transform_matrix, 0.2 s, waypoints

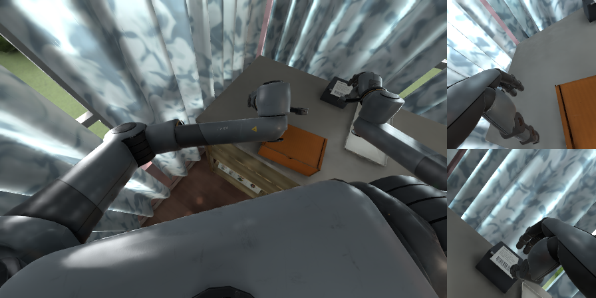R 469 -639 930, 45 -35 -82, 66 -49 57, 31, tips 17 23 124, 26 70 125, 6 71 125, -15 70 121. L 446 -237 916, 6 0 -100, -95 29 -6, 81, tips 17 2 124, 28 -95 125, 6 -96 125, -17 -95 121. Base. Head -14 62. Camera 113 -16 1353, 46 -11 -88, -24 -97 0
right matrix: 0.602 0.659 0.451 0.469 0.798 -0.489 -0.351 -0.639 -0.011 0.572 -0.820 0.930; gripper: 0.031; thumb: 0.017 0.023 0.124; index: 0.026 0.070 0.125; middle: 0.006 0.071 0.125; ring: -0.015 0.070 0.121
left matrix: -0.292 -0.955 0.059 0.446 -0.956 0.293 0.003 -0.237 -0.020 -0.055 -0.998 0.916; gripper: 0.081; thumb: 0.017 0.002 0.124; index: 0.028 -0.095 0.125; middle: 0.006 -0.096 0.125; ring: -0.017 -0.095 0.121
base: 0.000 0.000 0.000
head: -0.246 1.081

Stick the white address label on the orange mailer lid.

right matrix: 0.610 0.632 0.479 0.473 0.793 -0.479 -0.377 -0.641 -0.009 0.609 -0.793 0.922; index: 0.025 0.070 0.124; middle: 0.006 0.070 0.125; ring: -0.015 0.071 0.121
left matrix: -0.292 -0.955 0.059 0.446 -0.956 0.293 0.003 -0.237 -0.020 -0.055 -0.998 0.915; gripper: 0.080; middle: 0.006 -0.095 0.125; ring: -0.017 -0.096 0.121
